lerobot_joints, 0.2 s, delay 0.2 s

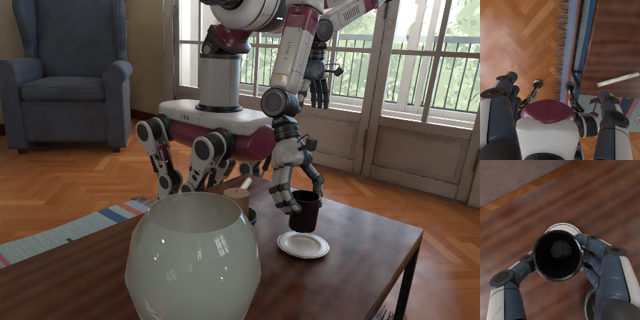R joints 135 8 -16 96 -14 30 121, 672 -431 97, 46 -19 -87, -39 -92 0, 56, tips 0 -40 145, 23 31 147, 0 34 147, -23 28 146. L joints 138 2 61 118 85 60 25, 460 -35 247, 0 0 -100, 0 -100 0, 126, tips 0 76 145, 23 -74 147, 0 -74 147, -23 -74 147. Torso joints 8. Camera 1003 -1091 424, -59 75 -31, 78 63 5
{"right_j1.pos": 135.1, "right_j2.pos": 8.2, "right_j3.pos": -16.4, "right_j4.pos": 96.3, "right_j5.pos": -14.4, "right_j6.pos": 29.8, "right_j7.pos": 121.5, "right_grip.pos": 45, "right_thumb_x.pos": 0.0, "right_thumb_y.pos": -39.9, "right_thumb_z.pos": 144.8, "right_index_x.pos": 23.0, "right_index_y.pos": 31.0, "right_index_z.pos": 146.8, "right_middle_x.pos": 0.0, "right_middle_y.pos": 34.1, "right_middle_z.pos": 147.0, "right_ring_x.pos": -23.0, "right_ring_y.pos": 28.5, "right_ring_z.pos": 146.4, "left_j1.pos": 138.4, "left_j2.pos": 1.8, "left_j3.pos": 61.1, "left_j4.pos": 118.5, "left_j5.pos": 85.0, "left_j6.pos": 60.3, "left_j7.pos": 25.5, "left_grip.pos": 100, "left_thumb_x.pos": 0.0, "left_thumb_y.pos": 75.7, "left_thumb_z.pos": 144.9, "left_index_x.pos": 23.0, "left_index_y.pos": -74.1, "left_index_z.pos": 146.5, "left_middle_x.pos": 0.0, "left_middle_y.pos": -74.1, "left_middle_z.pos": 146.5, "left_ring_x.pos": -23.0, "left_ring_y.pos": -74.1, "left_ring_z.pos": 146.5, "t1.pos": 8.2}

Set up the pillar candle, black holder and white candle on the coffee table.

{"right_j1.pos": 128.8, "right_j2.pos": 11.1, "right_j3.pos": -15.3, "right_j4.pos": 86.2, "right_j5.pos": -17.0, "right_j6.pos": 26.7, "right_j7.pos": 123.2, "right_grip.pos": 33, "right_thumb_x.pos": 0.0, "right_thumb_y.pos": -28.4, "right_thumb_z.pos": 144.0, "right_index_x.pos": 23.0, "right_index_y.pos": 23.6, "right_index_z.pos": 145.6, "right_middle_x.pos": 0.0, "right_middle_y.pos": 25.6, "right_middle_z.pos": 145.8, "right_ring_x.pos": -23.0, "right_ring_y.pos": 25.7, "right_ring_z.pos": 146.1, "left_j1.pos": 138.5, "left_j2.pos": 1.8, "left_j3.pos": 61.2, "left_j4.pos": 118.5, "left_j5.pos": 85.0, "left_j6.pos": 60.3, "left_j7.pos": 25.5, "left_grip.pos": 100, "left_thumb_x.pos": 0.0, "left_thumb_y.pos": 75.7, "left_thumb_z.pos": 144.9, "left_index_x.pos": 23.0, "left_index_y.pos": -74.1, "left_index_z.pos": 146.5, "left_middle_x.pos": 0.0, "left_middle_y.pos": -74.1, "left_middle_z.pos": 146.5, "left_ring_x.pos": -23.0, "left_ring_y.pos": -74.1, "left_ring_z.pos": 146.5, "t1.pos": 8.1}
